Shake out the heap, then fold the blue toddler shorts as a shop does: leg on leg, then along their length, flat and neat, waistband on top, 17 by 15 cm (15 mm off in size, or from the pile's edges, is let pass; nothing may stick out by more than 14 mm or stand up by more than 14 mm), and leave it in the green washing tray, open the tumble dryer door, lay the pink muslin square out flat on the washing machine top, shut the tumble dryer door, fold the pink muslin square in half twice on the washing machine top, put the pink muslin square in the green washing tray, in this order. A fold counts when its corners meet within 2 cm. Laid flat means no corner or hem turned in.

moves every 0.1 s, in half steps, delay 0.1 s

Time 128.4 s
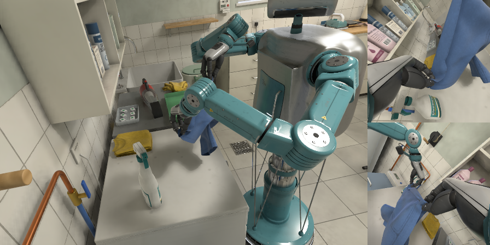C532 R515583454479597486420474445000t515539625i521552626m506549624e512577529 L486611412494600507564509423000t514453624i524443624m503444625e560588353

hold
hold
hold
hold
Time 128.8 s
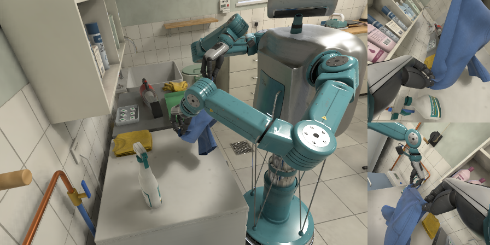C532 R515583454479597486420474445000t515539625i521552626m506549624e512577529 L486611412494600507564509423000t514453624i524443624m503444625e560588353

hold
hold
hold
hold
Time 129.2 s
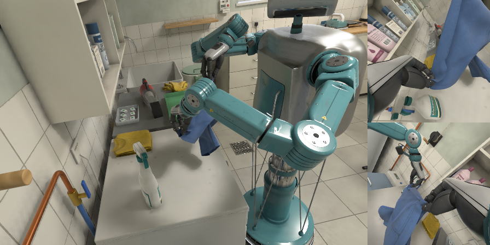C532 R515583454479597486420474445000t515539625i521552626m506549624e512577529 L486611412494600507564509423000t514453624i524443624m503444625e560588353

hold
hold
hold
hold
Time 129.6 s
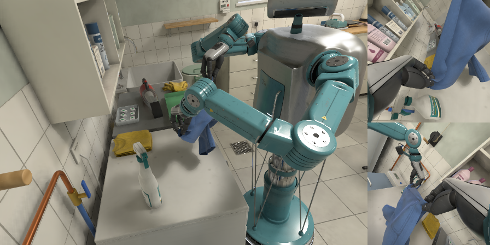C532 R515583454479597486420474445000t515539625i521552626m506549624e512577529 L486611412494600507564509423000t514453624i524443624m503444625e560588353

hold
hold
hold
hold
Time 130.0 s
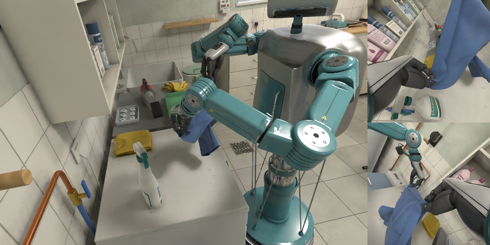C532 R515583454479597486420474445000t515539625i521552626m506549624e512577529 L486611412494600507564509423000t514453624i524443624m503444625e560588353

hold
hold
hold
hold
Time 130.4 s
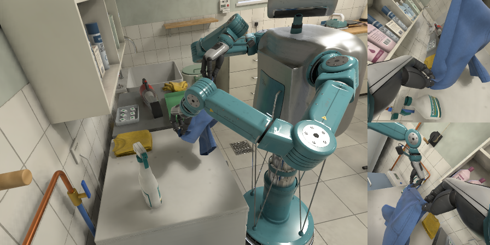C532 R515583454479597486420474445000t515539625i521552626m506549624e512577529 L486611412494600507564509423000t514453624i524443624m503444625e560588353

hold
hold
hold
hold
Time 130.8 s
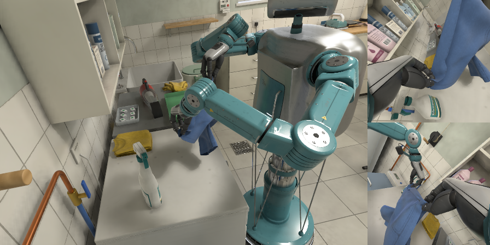C532 R515583454479597486420474445000t515539625i521552626m506549624e512577529 L486611412494600507564509423000t514453624i524443624m503444625e560588353

hold
R507498493e500488498 L505502491
R514498486e500480488 L512504484
R525498474502498498500e499468480 L523504475498500498500
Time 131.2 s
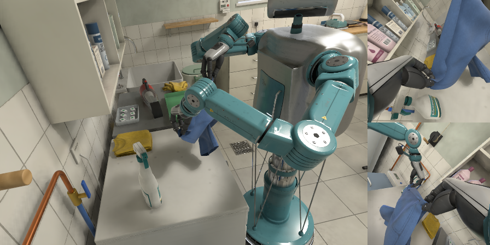C532 R516583453479597486420474445000t515539625i521552626m506549624e512575528 L487611412494600507564509423000t514453624i524443624m503444625e561588352

R532500465503498495500e502460467 L530506468
R537504457503498494500e505450461 L535510459498502498500
R538510454503498492500e507448463 L538516454498502498500
R533524457507498489500e506450473 L537526459495502497500
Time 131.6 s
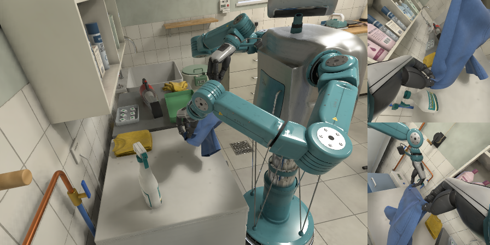C532 R523584445481598488420478444000t515539625i521552626m506549624e512565521 L493613405495600506563508423000t514453624i524443624m503444625e569588346

R520536469508500487500e508456483 L526534468495504497500
R495538497505500489500e503468520 L501536494496502499500
R469532524501502492500e499476555 L476530519498498502500
R455526540e497496567 L462526533500496502500
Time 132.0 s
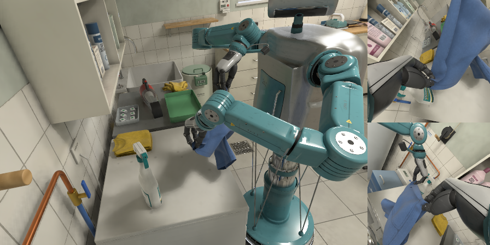C532 R525591441488599493418486444000t515539625i521551626m506549624e513558523 L497619401495600504562506422000t513453624i524443624m503444625e571589346

R454524545499502496500e497514565 L458522536500496502500
R453524543 L460520534500496502500
R453522541 L460518534499498504500
R453522543502500498500 L460518534499498504500
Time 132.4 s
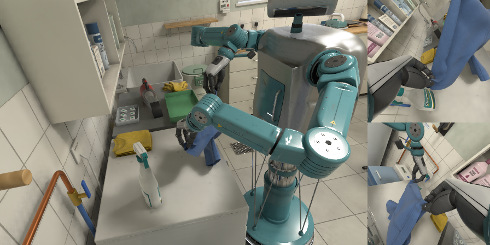C532 R515596450490599493417487445000t515539625i521551626m506549624e513561536 L488623408494600504564507423000t513453624i524443624m503444625e564592352

R451524543e504536556 L460518534
R451524543500502498500 L462518531500496502500
R451524543 L462520531501496504500
R453524543500502500500 L462518531
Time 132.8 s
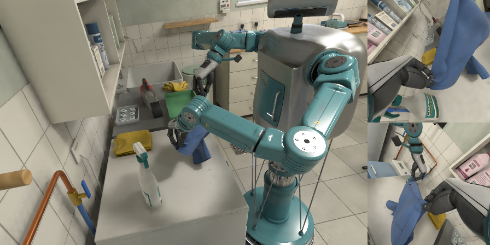C532 R505601459491599493416489446000t515540625i521551626m506549624e514568548 L480627415492600504565508424000t513453624i524443624m503444625e557595358

R455528540 L464522531501498504500e474502530
R455532538502502498500 L463522527501496504500e476504530
R457534538 L465524525501496504500e480508529
R456538536502500498500 L467526525501496506500
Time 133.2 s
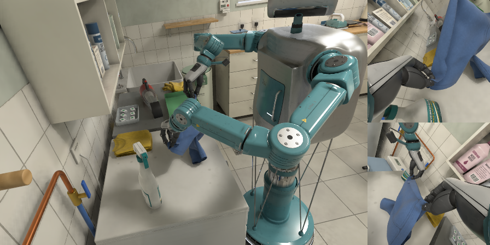C532 R496607467491599494416490447000t515540625i521551626m506549624e517572557 L472631421490599504566510426000t513453624i524443624m503444625e551596365

R458538536 L469528524499494506500
R460542534502500498500 L471530524499494506500
R460542534 L471528522501494508500
R462544531502500498500 L470528518501494508500
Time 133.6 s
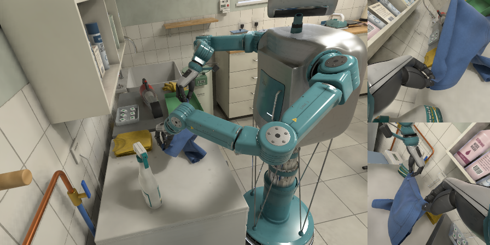C532 R487615474493600495416492447000t515540625i521551626m506549624e520577563 L465637426486599503568512428000t513453624i524443624m503444625e548599370

R462546531502500498500 L472530518501494506500
R464548529502500498500 L474530520501494506500
R466548529502500498500 L476530517499494506500
R467550527502500498500 L476530517499494506500
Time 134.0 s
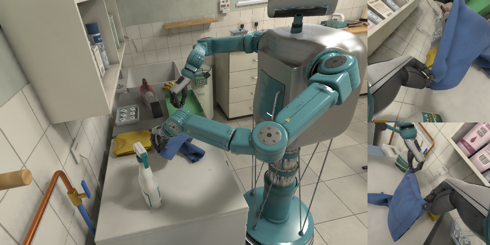C532 R479625480495600497416494447000t515540625i521551626m506549624e522581566 L459643431481598503571516431000t513453624i524443624m503444625e546602376

R467552527502500498500 L478532515501494506500
R471546524e505512505 L480530513501494506500
R474540520500500498500e502508502 L483526510501496506500
R482530515 L489518506
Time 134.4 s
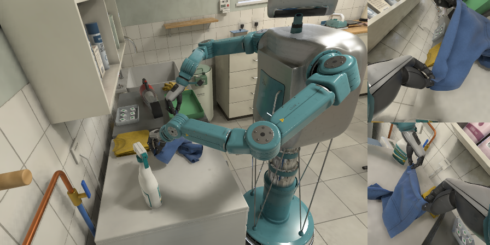C532 R473635486496600498415496447000t515540625i521551626m506549624e523585568 L455650433478597503573518434000t513453624i524443624m503444625e545605381

R487522510 L492512503500498502500
R495512505502500500500 L496506503500498502500
hold
hold
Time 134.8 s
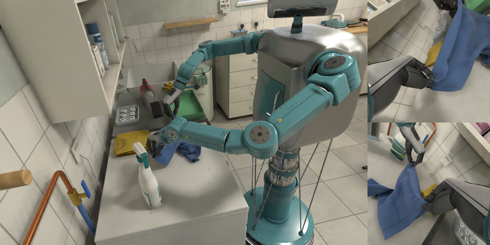C532 R471639487497600498415497447000t515540625i521551626m506549624e523586568 L453652434476597503573520435000t513453624i524443624m503444625e544605383

hold
hold
R500500500
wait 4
Lt505472485i496516493m502510495
Lt504488494i497506497m501501498
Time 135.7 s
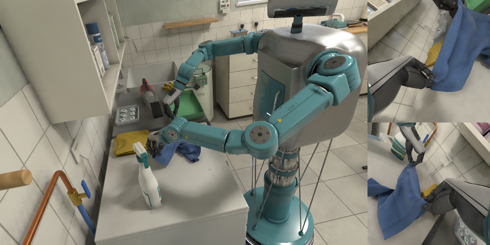C532 R471639487497600498415497447000t515540625i521551626m506549624e523586567 L453652434476597503573520435000t513453624i523443624m503444625e545605382

Lt502514500i498490500m501487500
Lt502529501i499481501m500484500
Lt503530501i499480502m500483501
Lt501522500i500487501m500489500
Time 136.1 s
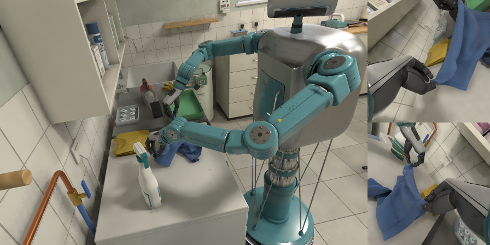C532 R471639487497600498415497447000t515540625i521551626m506549624e523586568 L453652434476597503573520435032t515475625i521427625m504429625e545605382

Lt500508499i500496500
Lm500498500
Li500501500
Lt500500501
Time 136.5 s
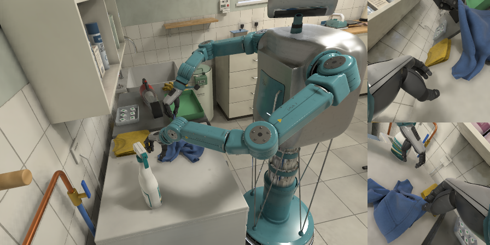C532 R471639487497600498415497447000t515540625i521551626m506549624e523586568 L453652434476597503573520435045t515483624i521423625m504423625e545605382

hold
hold
Lt500499500
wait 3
R500502500
R496506503500496500500 L500498500
R491514505500490500500 L500492500500502498500
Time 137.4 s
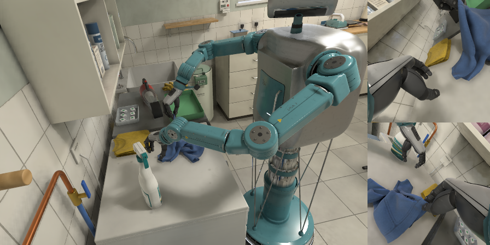C532 R471639487497600498416497446000t515540625i521551626m506549624e524586568 L453652434476597503573520435044t515482625i521424626m504423625e545605382

R485522510500484500500 L502486500499502496500
R482530513500478500500 L506480499501504496500
R478538513500474500500 L510472501501506494500
R473542512500472502500 L517466504499508492500
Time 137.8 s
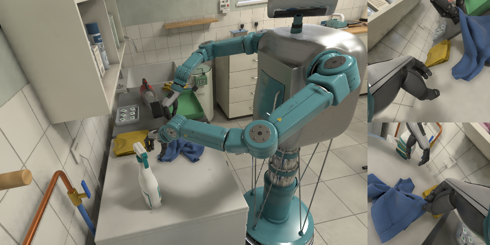C532 R467645489498600498423497436000t515540625i521551626m506549624e524587568 L454649434478598504572518433044t515482625i521424626m504423625e544603381

R471540512501474504500 L528462514498512488500
R473536512501478504500 L540462525498516486500
R477532511501480504500 L545462532498516488500
R481530509501482504500 L549468536498516488500
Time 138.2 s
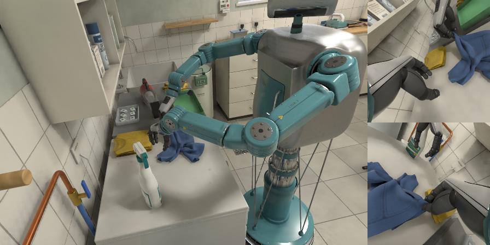C532 R462653492496600498436496423000t515540624i521551626m506549624e523590565 L461641438487599504567512426044t515482625i521424626m504423625e543600380

R483526506501484504500 L550472538499514490500e497484494
R484522504503484504500 L550478540499514490500e495486497
R486520504503484504500 L550484542499514490500
R486518504501484506500 L549492546499514490500
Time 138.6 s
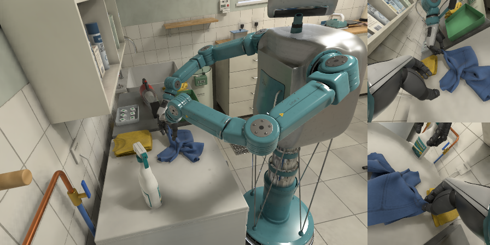C532 R458658493494600498446495416000t515540624i521551626m506549624e522593562 L472635446494600504559507420044t515482625i521424626m504423625e542597379

R486516504501486506500 L547496550499516494500
R490516501501488506500 L545500552497516496500
R492512499501488506500 L544504555498516498500
R490510499499488506500 L540506557498514498500
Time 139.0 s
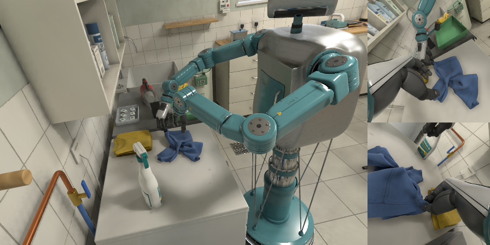C532 R456662493490599498455494411000t515540624i521551626m506549624e522596560 L482635456498600503550503414044t515482625i521424626m504423625e541598382

R492510501501488504500 L538508559498514498500
R494510501501488504500e497504490 L536508560498514498500
R494508499501490506500 L536510558498512498500
R494506501501492506500 L534512556498512498500
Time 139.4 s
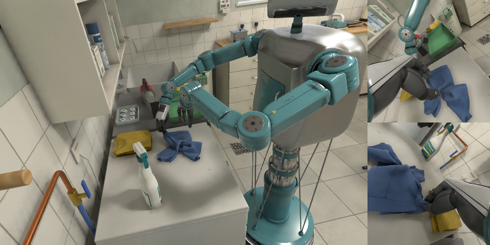C532 R454664493487599497463492407000t515540624i521551626m506549624e522597558 L490636469499600501541501409044t515482625i521424626m504423625e539600389

R496504501501492504500 L529512553498510498500
R496504501500492502500 L524512545500508500500
R498502498500494502500 L518510532500506500500
L511508521500504500500
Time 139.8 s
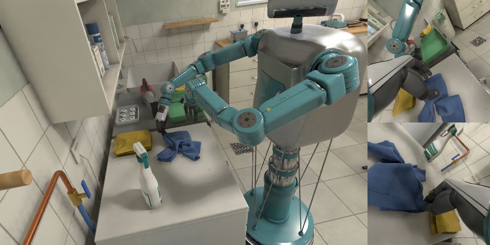C532 R453664493485599496469491405000t515540624i521551626m506549624e522599557 L496639479499600500535500406044t515482625i521424626m504423625e538601395

R500500500 L506504511
hold
hold
hold
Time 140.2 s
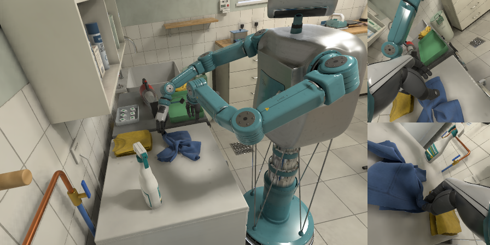C532 R453664493484599496469491405000t515540624i521551626m506549624e522599557 L497640481500600500534500406044t515482625i521424626m504423625e538601396

R500500500500496500500 L496508501500502500500t500499500i500501500
R500500500500494500500 L492516503500504500500t500495500i500503500m500501500
R500500500500494500500 L489528508500506500500t500498500i500502500m500502500
R498500500502492500500 L485536510500508500500t500497500i500502500
R498500500504488499500 L482546515500510500500t500501500i500499500
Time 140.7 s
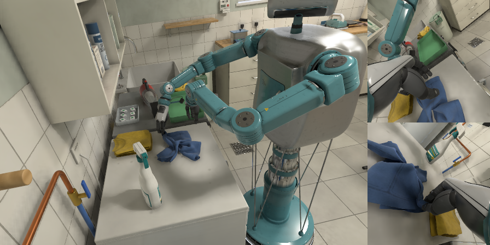C532 R453664493484599496473491404000t515540624i521551626m506549624e522599556 L495644482500600500531500405039t515480625i521426625m504425625e538603399

R498500500504484499500 L480552519500512500500i500499500
R498500500502484500500 L481552521500512500500
R500500500504482499500 L481550525500514500500e496496547
R500500498506482499500 L480546533500510500500e491482554
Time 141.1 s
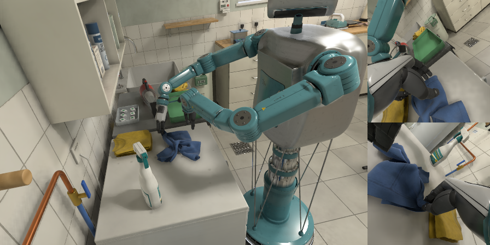C532 R452665493485599496483494402000t515540624i521551626m506549624e520599552 L491654486500600500523500403040t515480625i521425625m504425625e538605408

R500498500506484499500 L479540537500506500500i500501500e492478562
R500500500506484499500 L479538541500504500500e498480571
R500500500506484499500 L479536541500504502500e505488580
R500500498506488499500 L486536532e510498573
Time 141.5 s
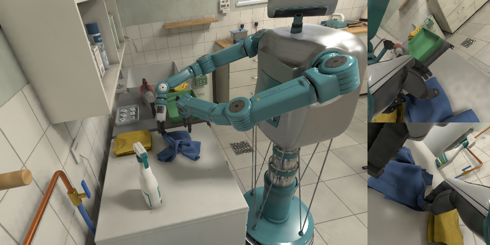C532 R452664493486599499496498400000t515540624i521551626m506549624e519598547 L487663494501600500517499402040t515481625i521426625m504425625e538601423

R500500500504494499500 L495540521
L497534510
L499524504500500500500
L498512502
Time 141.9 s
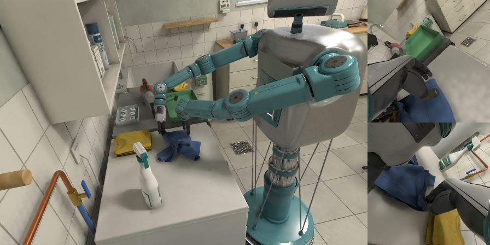C532 R453664493486599500500500400000t515540624i521551626m506549624e518598545 L486670498500600500517500401040t515481625i521426625m504425625e541602433

hold
L500500500
hold
hold
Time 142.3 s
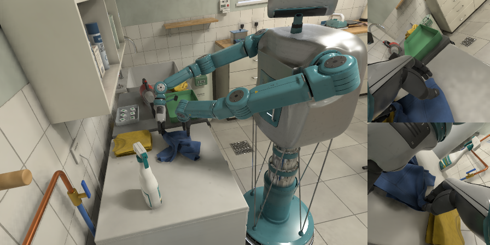C532 R453664493486599500500500400000t515540624i521551626m506549624e518598545 L486671498501600500517500401040t515481625i521426625m504425625e541602434

L500502500
L500504500
L500506500
L500508500
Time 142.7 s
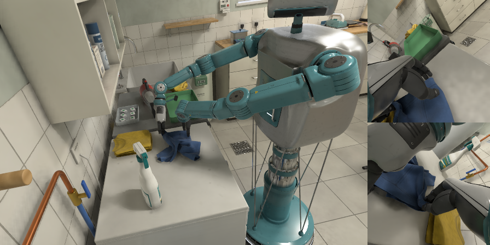C532 R453664493486599500500500400000t515540624i521551626m506549624e518598545 L486672498500600500516500401040t515481625i521426625m504425625e541602435

L500508500
L500506500
L500506500
L502506500
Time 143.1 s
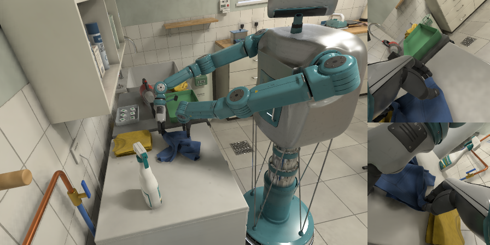C532 R453665493486599500500500400000t515540624i521551626m506549624e518598545 L486673498501600500517500401040t515481625i521426625m504425625e542602437

L502506500
L502508498
hold
hold
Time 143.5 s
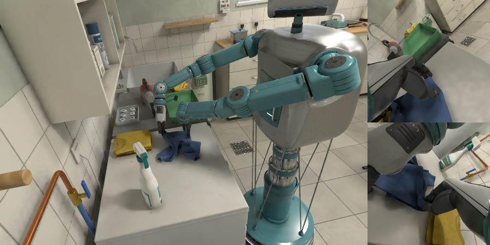C532 R453664493486599500500500400000t515540624i521551626m506549624e518598545 L486674498500600500517500401040t515480624i521426625m504425625e543602438

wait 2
Lt501497500i500503500m500503500
Lt501495500i500505500m500505500
Li500505500
Li500505500m500505500
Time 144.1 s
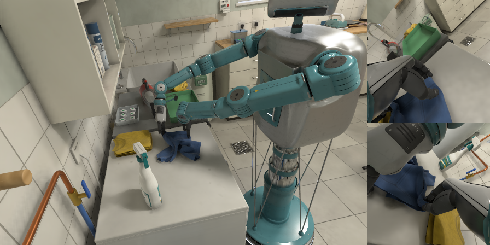C532 R453664493486599500500500400000t515540624i521551626m506549624e518598545 L486674498500600499516499401034t515479624i521430626m504429625e542602438

Lt500495500i500505500m500505500
L500504500i500506500m500505500
Lt500495500i500506500m500505500
L500506498t501494500i500506500m500505500
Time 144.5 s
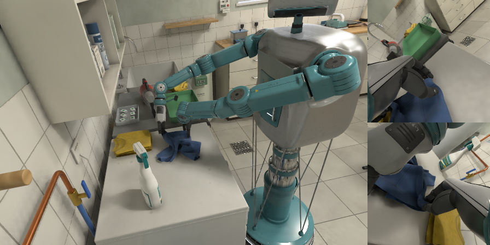C532 R453665493486599500500500400000t515540624i521551626m506549624e518598545 L486674498500600499516499401025t514476625i521436626m504435625e542602438

Lt501494500i500506500m500505500
Lt500494500i500506500m500505500
Lt500493500i500506500m500505500
Lt500493500i500507500m500505500
